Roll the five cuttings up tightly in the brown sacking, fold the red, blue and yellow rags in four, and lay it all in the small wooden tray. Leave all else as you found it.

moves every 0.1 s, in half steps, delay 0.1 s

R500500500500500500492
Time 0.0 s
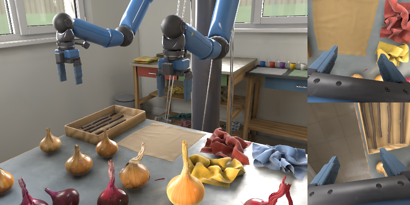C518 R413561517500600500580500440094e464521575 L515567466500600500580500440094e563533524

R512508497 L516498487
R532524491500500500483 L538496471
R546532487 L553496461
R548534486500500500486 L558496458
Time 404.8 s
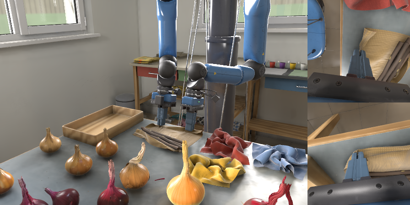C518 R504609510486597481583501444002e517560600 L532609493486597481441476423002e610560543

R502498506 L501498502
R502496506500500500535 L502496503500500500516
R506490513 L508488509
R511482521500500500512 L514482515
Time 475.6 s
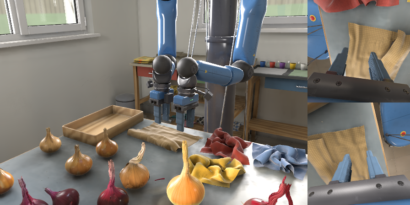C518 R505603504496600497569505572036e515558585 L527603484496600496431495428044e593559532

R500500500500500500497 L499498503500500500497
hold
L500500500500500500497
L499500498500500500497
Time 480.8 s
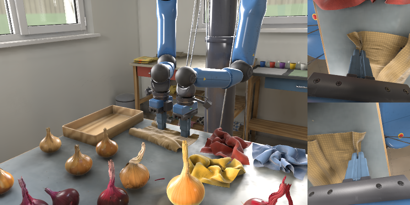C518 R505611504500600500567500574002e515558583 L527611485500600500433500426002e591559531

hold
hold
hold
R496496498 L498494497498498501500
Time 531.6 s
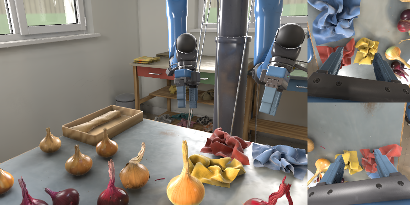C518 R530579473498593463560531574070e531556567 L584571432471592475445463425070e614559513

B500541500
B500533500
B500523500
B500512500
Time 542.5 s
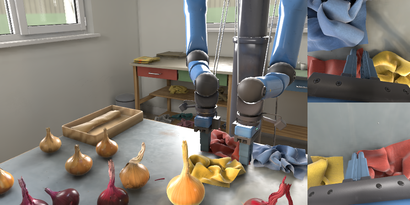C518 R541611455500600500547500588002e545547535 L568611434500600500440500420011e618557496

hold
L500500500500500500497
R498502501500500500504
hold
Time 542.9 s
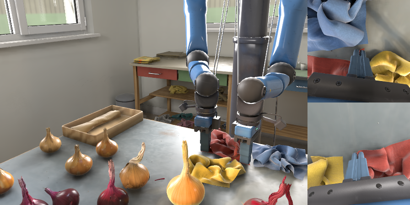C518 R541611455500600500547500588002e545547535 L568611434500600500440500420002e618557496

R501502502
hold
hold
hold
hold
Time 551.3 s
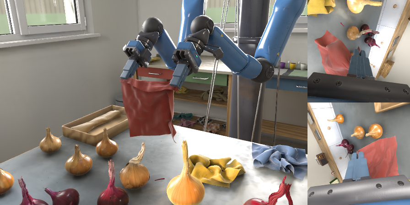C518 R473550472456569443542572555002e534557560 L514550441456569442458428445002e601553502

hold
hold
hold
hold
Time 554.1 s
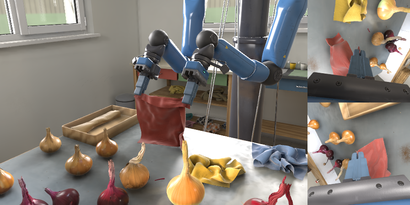C518 R484570487465582455550557565002e542560572 L525570456465582454451442435002e612557508

R534548545512500490500 L535548547512500490500
R536550546511500491500 L538550547513500491500
R538552547512500492500 L538552547512500492500
R535552544512498492500 L534552545511500491500
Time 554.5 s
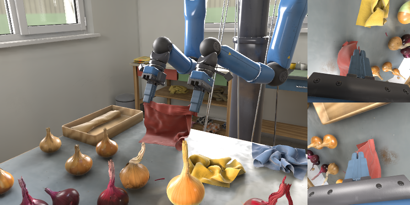C518 R492581497471588462553548570002e548560580 L533581466471588462447453430002e619559511

R530548540511500491500 L530548540511502491500
R524542534509500492500 L526542533510500493500
R520536527507500496500 L520536527507500496500
R517530522505500497500 L517530522505500497500
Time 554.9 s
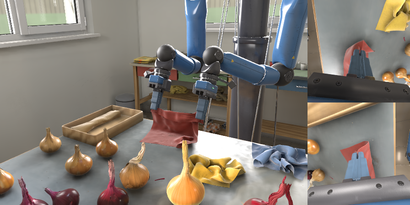C518 R498591506476592469555539573002e553560588 L539591475476592469445461426002e626560514

R516526518505500497500 L515526519505500497500
R513522516505500497500 L511522514505500497500
R508518509504500495500 L508516509505500497500
R503510505 L503508505
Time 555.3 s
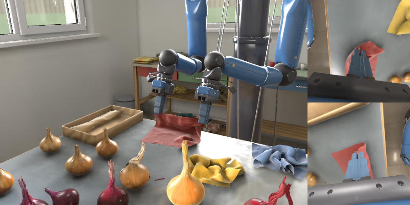C518 R501597510479594472556535575002e555559592 L542597479478594472444465425002e630560515

hold
R500498500 L500500500
hold
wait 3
R495494492502498499500 L496494493501502497500
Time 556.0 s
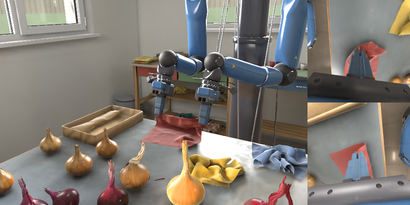C518 R502598510480594473557534575002e555559592 L543598479479594473444466425002e630560515

R490488485503498498500 L490488488502504496500
R489486483505496497500 L487486484505504497500
R490488480505496497500 L487488484505502497500
R491492479505498497500 L487490484505502497500
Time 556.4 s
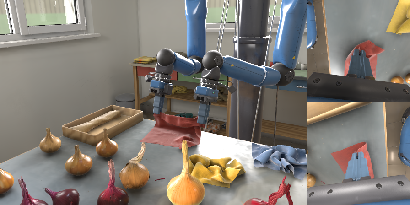C518 R500596508482595474556532577002e553560588 L541596477480595475441468425002e626560514

R491492479505496497500 L489492486504504495500
R491494479505496497500 L487494484504504495500
R491496479505496497500 L487496484505504497500
R493500478505496497500 L487500484505504497500
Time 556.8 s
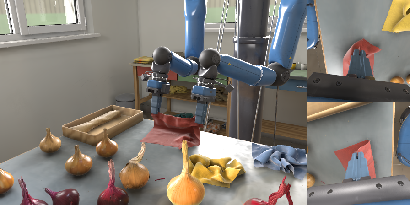C518 R498594503484596478555527579002e548560580 L538594473483596479439473426002e621559511

R494502475507494496500 L488502482506506494500
R493502474508492495500 L486502483506508494500
R493504474508494495500 L486502483506506494500
R494506473507494496500 L485502481507506493500
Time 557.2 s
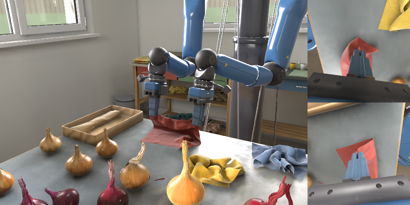C518 R496594497489598482552521583002e543560573 L535594469486598484434478428002e615558508

R497506473507492496500 L486504483507508493500
R496506476507492496500 L490504485506506494500
R498506478507494496500 L491504487507506496500
R499508479507496496500 L490506488507506496500
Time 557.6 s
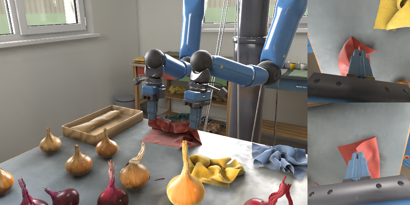C518 R495596492493599487548515587002e539558565 L532595465490599489430486430002e609556504

R498510482507496496500 L491508489506506494500
R499512484507494496500 L492508491506506494500
R500514486508494497500 L495512492504506495500
R499514487508496497500 L496514493503506493500
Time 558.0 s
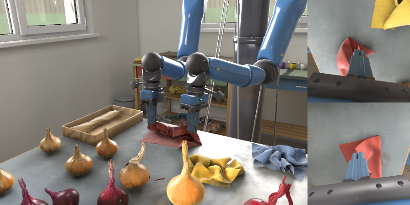C518 R495599487497600493544507589002e535556558 L530597463494600495426493433002e603553500

R499516487507496496500 L496514493505506492500
R501518487505496497500 L496514493506506494500
R501520490506496498500 L497516495504504495500
R501512494 L499510498503502498500
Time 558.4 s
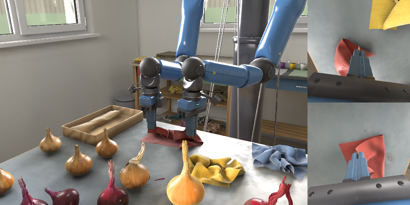C518 R495602484499600498542502591002e534555555 L529600461499600499423498436002e600552499

hold
hold
R500498500
R500500500 L500502500
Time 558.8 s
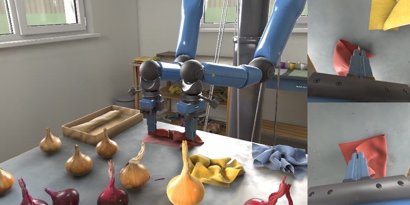C518 R495604484499600500541501591002e533555553 L529602461500600500422500437002e600551498

R500510500 L497512499
R499518498502500499500 L499522498
R499520498 L500524500
R500518500 L500522500
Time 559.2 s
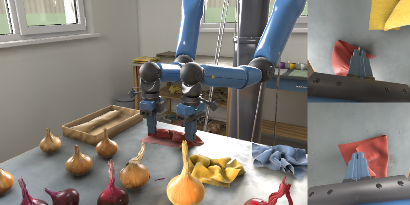C518 R495606483500600500541500591002e533554553 L529604461500600500422500437002e600551498

R500514500 L500520500
R500512500 L499518498
R500512500 L500514500
R500512500 L500512500
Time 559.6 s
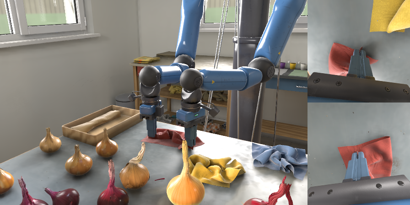C518 R495609483500600500541500591002e533554553 L529609461500600500422500437002e600551498

R500508500 L500512500
R501506502 L500508500
R499506503500502500500 L502504499499498498500
R497506502499506498500 L501504497499494498500
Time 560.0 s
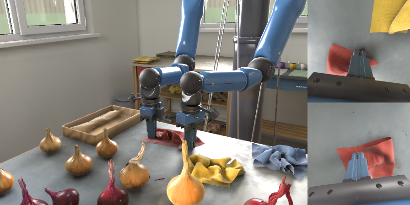C518 R495611483499600500541500591002e533554553 L529611461499600500422499437002e600551498

R493506504499508498500 L500506496500492500500
R492506505500506500500 L499504491500492500500
R490506507502506499500 L501504490502492499500
R488506508502508499500 L502504489501490497500
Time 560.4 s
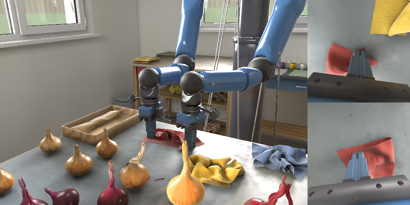C518 R494611484500600499545501589002e533554553 L529611460499600500426499433002e599551497

R490506507500508500500 L502504489499490498500
R490506507501506502500 L501504490500492500500
R490506507503506501500 L501504490500492500500
R489506505502508499500 L502504492499490498500
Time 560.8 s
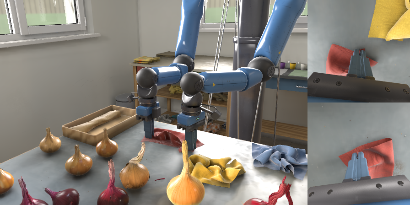C518 R492611485500600499550501587002e532554554 L529611458499600500430500429002e599551496

R489506505500510500500 L500504493499488498500
R490506507500508500500 L500504493499488498500
R490506507500508500500 L500504493499490498500
R490506507500508500500 L500504493500490500500
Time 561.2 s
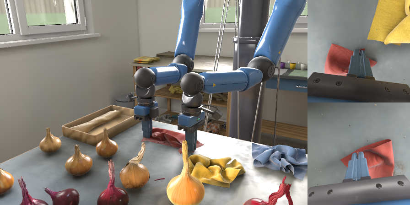C518 R490611485500600500555500584002e531554554 L529611457499600500436499423002e598550496

R492506505501508502500 L500504493500488500500
R492506505503508501500 L500504493501490497500
L501504494501494497500
R497506502500502500500
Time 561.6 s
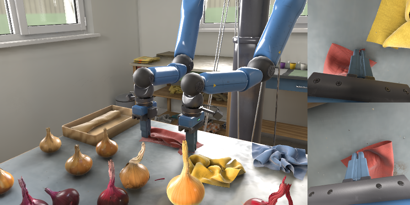C518 R488611486500600500560500580002e531554554 L529611455500600500442500419002e598550495

R498506501
hold
R498504501 L500502500500500500500
R499496498500498500500 L499494498500502500500
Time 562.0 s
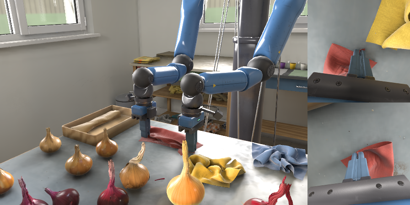C518 R488611486500600500560500580002e531554554 L529611455500600500442500418002e598550495

R501486497500494500500 L496484498
R501482494500492500500 L493482497500504500500
R500486493500492500500 L492486495500506500500
R501492487500490500500 L490492492500508500500
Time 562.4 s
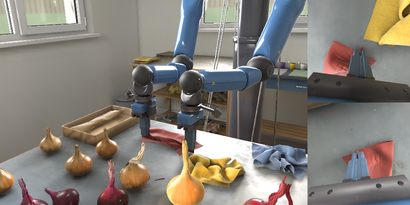C518 R488608485500600500557500582002e531554553 L528609454500600500440500420002e597550495

R504498483500488500500 L488496489500512500500
R506500480500486500500 L484498486500514500500
R505500478500484500500 L483500485500512500500
R503500479500486500500 L486500485500512500500
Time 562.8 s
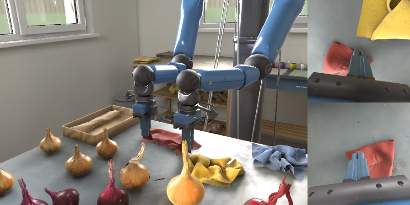C518 R489608481500600500548500588002e530553551 L525608452500600500433500426002e594548493

R504500483500486500500 L488500489500512500500
R504502488500490500500 L490502492500510500500
R503506493500494500500 L494508494
R501512497 L495512496498504501500
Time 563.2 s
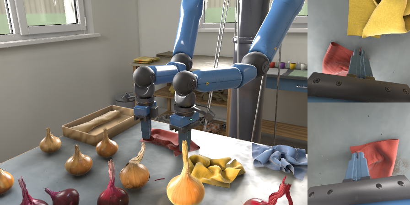C518 R490608478500600500540500592002e529552548 L522609449500600500427500431002e591545490

R500514496500498500500 L496512498
R500512496 L499512498500502500500
R502510499500498500500 L498510497500502500500
R500506500 L499506498500502500500
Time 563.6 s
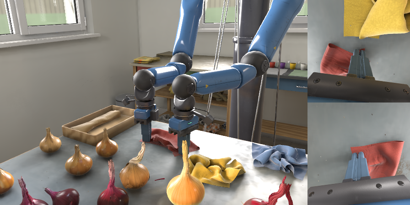C518 R490611477500600500539500592002e529551547 L521611449500600500426500433002e590544490

hold
R500506500500502500500 L500504500500498500500
R498506501500506500500 L502504499500494500500
R498506501500510500500 L502504499500492500500
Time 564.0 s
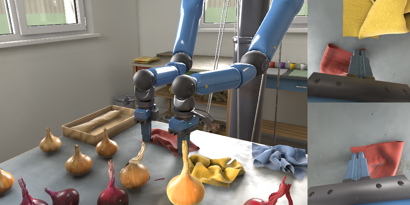C518 R490611477500600500539500592002e529551547 L521611449499600499427499432002e590544489

R497506502500510500500 L502504499502492499500
R495506503500508500500 L502504499502492499500
R493506504500510500500 L502504499500492500500
R493506507502510499500 L503504498499492498500
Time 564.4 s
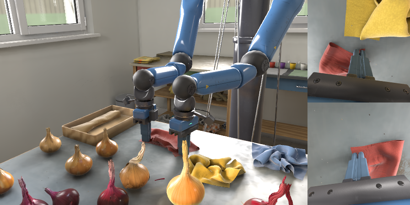C518 R489611477500600499545501589002e529551547 L521611448499600500431500428002e590544489

R491506508502510499500 L503504498499492498500
R490506507501510502500 L503504498500492500500
R490506507501510502500 L503504498500492500500
R489506509500508500500 L505504497502492499500
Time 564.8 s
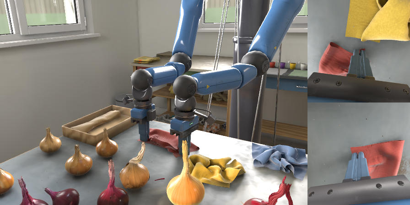C518 R487611478500600500552500585002e528551547 L522611448499600500435499424002e590544489

R488506510500508500500 L505504497502492499500
R485506510502510499500 L505504497499490498500
R487506509503510501500 L505504497499492498500
R491506508501506502500
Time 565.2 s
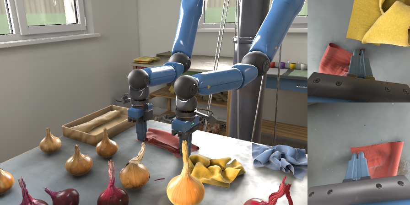C518 R485611480501600500557500582002e527551548 L523611447500600500440499420002e590544489

hold
hold
hold
L500502500500498500505
R499504503 L499500498500498500508
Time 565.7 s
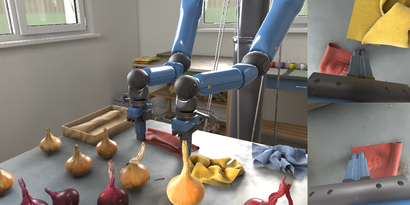C518 R484611480500600499559501581002e527551548 L523611447499600500441499420002e591544489

R499502503 L499498498
R498500501 L499496498499500498513
L497494499
R499498503 L497494499
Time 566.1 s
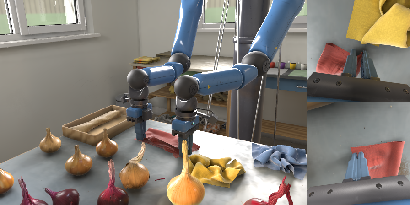C518 R484611480500600500559500581002e527551548 L523611447500600500441499419015e590544489

R501494502 L500496500
R500494500 L500496500
R500494500 L498496501
R500494500 L497494499
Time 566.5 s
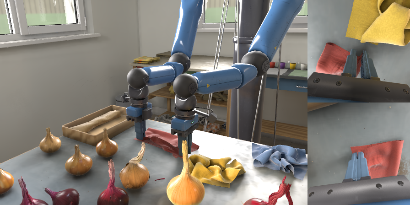C518 R484610481500600500559500581002e527551548 L522610447500600499441499419015e590544489

R501496502 L497486499500504500500
R499498503 L496478498500508500500
R500498504 L493476497500510500500
R502498506 L490476495500510500500
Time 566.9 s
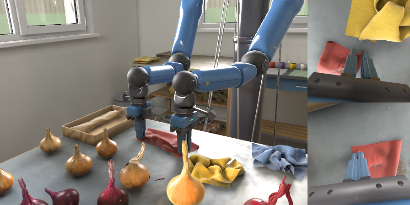C518 R484609481500600500559500581002e527551548 L522607446500600499439499421015e590544489

R501500509 L485484491500512500500
R499502513 L481492489500514500497
R498502516 L481498489500514500500
R499504513 L481498489500516500500
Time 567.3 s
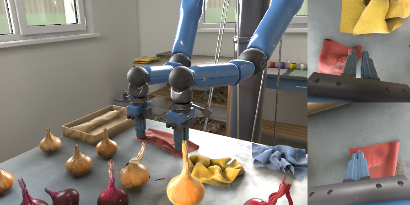C518 R484609483500600500559500581002e528552550 L518604444500600499432500427015e586541487

R500510507 L486500493500514500500
R499514503 L491502497500508500500
R498510501 L496502500500504500500
hold
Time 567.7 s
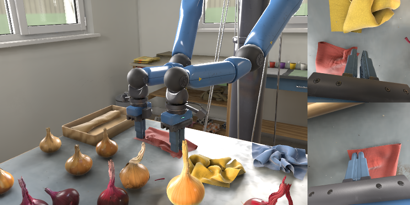C518 R484611485500600500559500581002e528553551 L515604443500600500425500434012e583537485

R501506502
hold
hold
hold
L499506506502506499503
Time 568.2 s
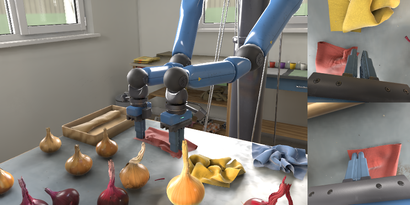C518 R484611485500600500559501581002e528553551 L515604443500600500425500434012e583537485

L497510509504510495496
L493510512506510494500
L493508512504512495500
L497510509504512495500
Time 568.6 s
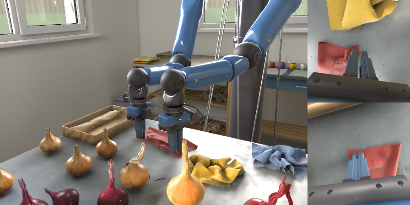C518 R484611485500600500559501581002e528553551 L514606445503600503420504440006e580535484

L498510508504510495497
L496510505504510495500
L498510504503510493500
L498510501502506496500
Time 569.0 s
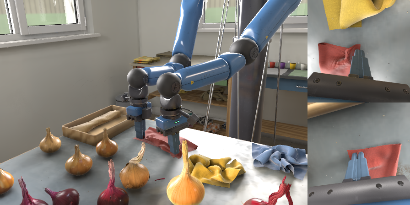C518 R484611485500600500559501581002e528553551 L514608447508600505416509447000e577532483

L500512500
L500510500
L500510500
L497510499
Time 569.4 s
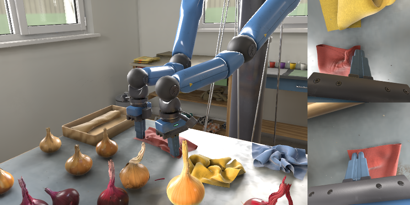C518 R484611485500600500559501581002e528553551 L514610447509599505415510449000e575529482

L499508498
L502504499500496500500
L504504500500490500500
L507504500500488500500
